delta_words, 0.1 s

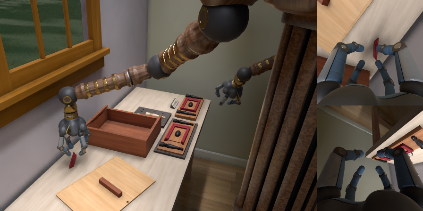R 464 723 1517, -14 82 56, -81 -41 41, 60, tips 0 -40 179, 40 0 179, 0 40 179, -39 0 179. L -361 778 1001, 2 100 -1, -63 0 -78, 58, tips 0 38 179, 38 0 179, 0 -39 179, -38 0 179. Base. Camera 867, 2 46 89, 100 -5 0

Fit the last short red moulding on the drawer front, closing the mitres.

R right 0 close 1t500500500i500500500m500500500r499500501 L left 21 down 29 away 9 tipleft 1 close 1t500500500i500500500m500501500r500500500 B500500500
